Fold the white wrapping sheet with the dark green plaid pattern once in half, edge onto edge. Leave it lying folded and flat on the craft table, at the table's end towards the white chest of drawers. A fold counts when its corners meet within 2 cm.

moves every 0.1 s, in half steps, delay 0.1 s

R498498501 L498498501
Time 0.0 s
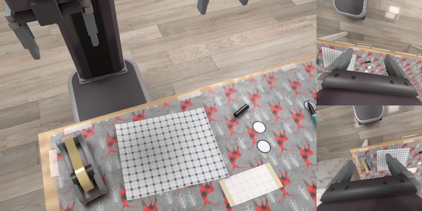C560 R457583329500600500594500534094e426476365 L536592370500600500594500533094e513473397

R498504501 L498504501
R498516501e500518500 L498516501e500518500
R498532501e498534501 L498532501e498534501
R498544501e500544500 L498544501e502544499
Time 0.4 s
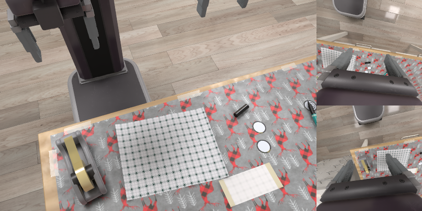C560 R457586329500600500594500534094e426477365 L536595370500600500594500533094e514475397

R498548501e503546497 L498548501e503546495
R498546501e503544497 L498546501e502546496
R498542501e502542499 L498540501e500542500
R497538503e500540500 L497536503e498540501
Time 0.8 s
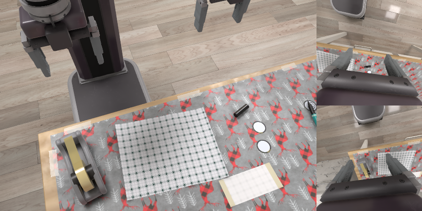C560 R457598329500600500594500534094e426490364 L536607370500600500594500533094e514488396

R497532503e497538503 L497532503e497536503
R498520501e494530505 L497522500e494528505
R498508501
L498498501
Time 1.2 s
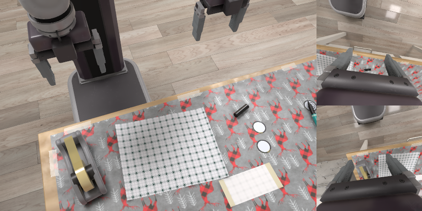C560 R457603329500600500594500534094e426495365 L536612370500600500594500533094e513493397

hold
hold
hold
R501506502495512491497 L497502493498498501494
R503516503492526484494 L495506481498494504487
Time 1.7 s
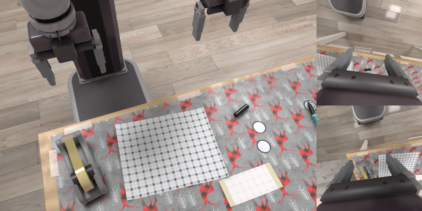C560 R457603329500600500594500534094e426496365 L536612370500600500594500533094e513493397

R504522505489532480500 L493508475498492507500
R507522502488534479496 L492508471498492507491
R507524502485538476500 L492510468495492507500
R507526502484540474495 L492512465495492507489
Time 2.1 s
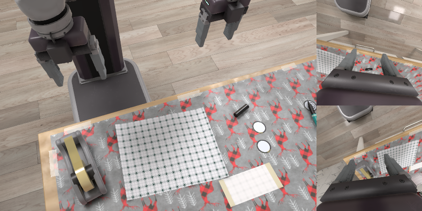C560 R459608329513599491599488512084e424496366 L535614365496600499592504538072e515496394

R505528503484540474500 L490512462495490509500
R505528503484542474495 L489512458493490511489
R504528502483542473500 L488514456493490511500
R504530502482542471495 L486514454493490511489
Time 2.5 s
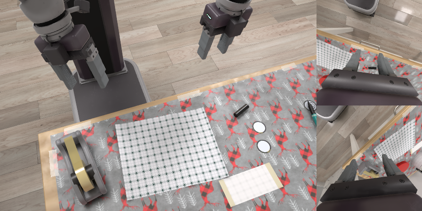C560 R461615329528591470592466480074e419505375 L533618355488599494588513545050e517502388

R504532502480540470500e480562542 L486514454493490511500e507514487
R506532501479538471495e510546515 L487514452492488512488e506514488
R508530501478536469500e533540499 L487514446491488515500e507514489
R507530502478532469495 L488514448491490515488
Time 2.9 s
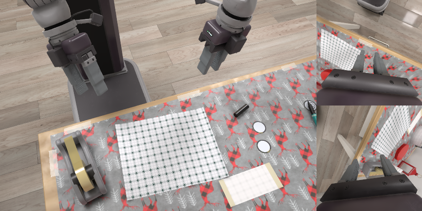C560 R462623329534578448573443462064e420517379 L530621344481597488582523552027e519508383

R507530502475530469500e555554494 L487514449490490513500e509518485
R505528503474528467495 L484512449490490513492
R505528503472524469500e561574502 L485512450490492513500e507518487
R505526503473520470496 L484512451487492513495
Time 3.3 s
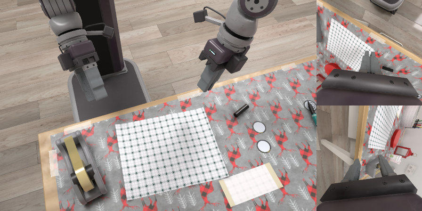C560 R463629329536558427547421460054e432531379 L527625333472594480575534556005e521514377

R504526502472518471500e556588509 L487512452487492513500e507518489
R503524503470516473496 L486510454489492512500
R505522503471512474500 L488508456489492512500
R503520503474508475500 L488506460490492510500
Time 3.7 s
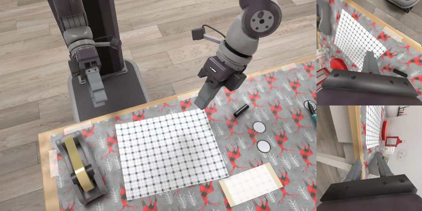C560 R464634329535536413526408472046e440545381 L525627323466590472569544557000e522519374

R498512504483504485500e550556495 L491502476493496508500
Re560520485 Le495512507
Re538506487
R498502501499500498497e526510491 L496498501
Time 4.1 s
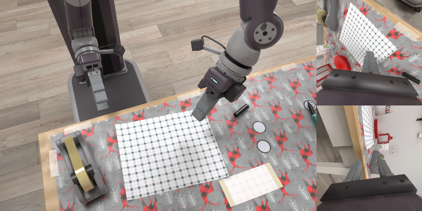C560 R465637329534521408515403483046e450557381 L524629318462586467564551557000e522523373

R501506502490502490500e516536500 L493500488497498503500e500502497
R501512502482504484500 L491504476494496505500
R500508503486502489500 L493502482494496505500
L498500494
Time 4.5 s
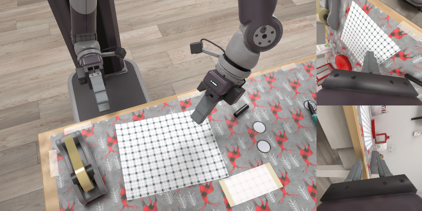C560 R465639329534512407508401490043e452564382 L523629315461585464563553557000e522525372

hold
hold
hold
R500500500499500498497 L497498500
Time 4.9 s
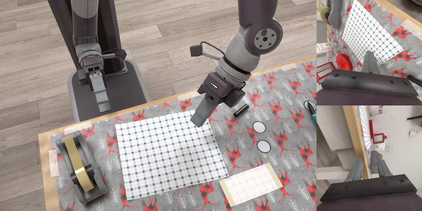C560 R465639330534509406506401492043e452566383 L523629314460584463562555557000e523525372

R500504500493500495500 L495498494498498501500
R500508503486502489500 L492500484497498505500
R500508503487502490500 L493502485497498505500
R497500503500500500500 L498498501500500500500
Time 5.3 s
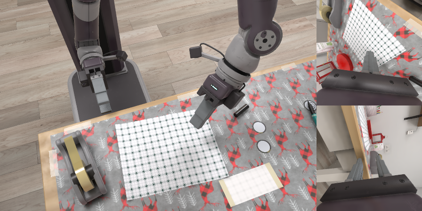C560 R466639329534505406503400495040e452568383 L522629313460583462561556557000e523526371

hold
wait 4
Re507500497
Re515502496
L497504500
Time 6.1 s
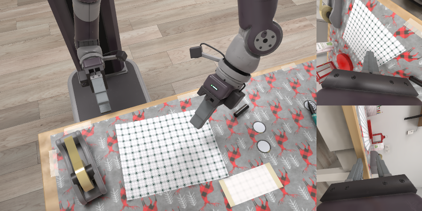C560 R466640329534506406504400495040e453569382 L522630313460583462561556557000e523526371

Re509502492 L495520497498500501500
R499500498499500498500 L492536493
L494544492498498501500
L498498501500500500500
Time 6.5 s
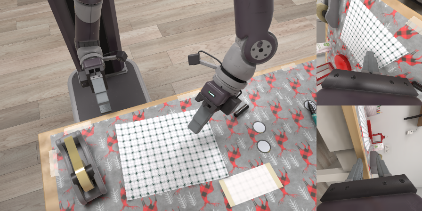C560 R466640329534505406503400496040e454569382 L521636312459583461560556557000e523530370

hold
hold
R497498503
hold
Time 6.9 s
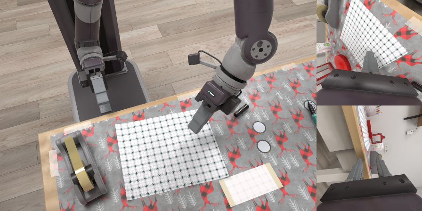C560 R466640329534505406503400496040e454569382 L521634312459583462560556557000e523530370

hold
Re506498498
Re519502492 Le502502499
Re528504490 Le503500497
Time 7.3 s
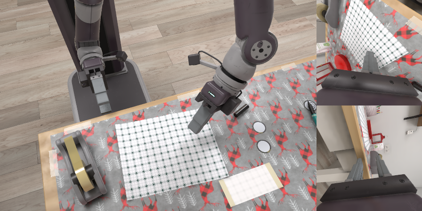C560 R466640329534505406503400496040e456569381 L522634312459583462560556557000e523530370

Re528504490 Le503500497
Re524506491 Le503500497
Re519504492 Le503500497
hold
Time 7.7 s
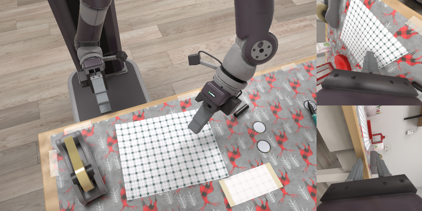C560 R466640329534505406503400496040e461571380 L522634312459583462560556557000e523530370

hold
hold
L496506498
L495516497
R500500500499500498500 L495524497498498501500
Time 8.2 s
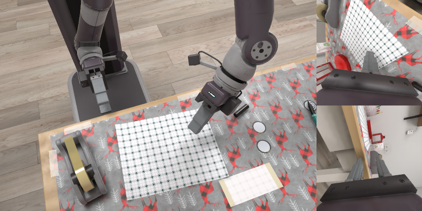C560 R466640329534505406503400496040e461571380 L521636312459583462560556557000e523532369

L496526498
R499500498499500498500 L497526500
R499500498496500498500 L497520503
R499502498 L490512513499498498500
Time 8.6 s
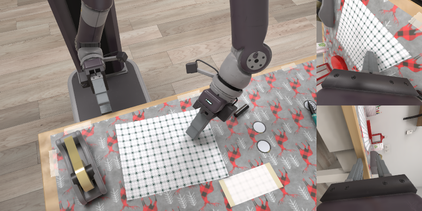C560 R466640329534504406502400497040e461572379 L521641311458582461559557557000e524537368

R498502501499500498500 L483502527499496498500
R498500501499500498500 L476498537500496500500
R497500500499500498500 L470498545500494500500
R499500498499502498500 L466498551500494500500
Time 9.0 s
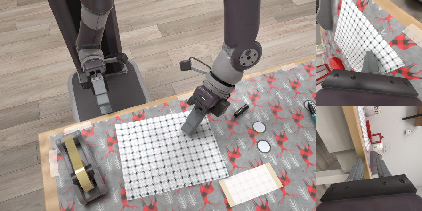C560 R466641329534502406501400498040e461573380 L518643316460582460558557558000e523534369

R500500500499502498500 L466498553500494500500
R500500500499500498500 L468498552500494500500
L469498548500494500500
L473500540500494500500
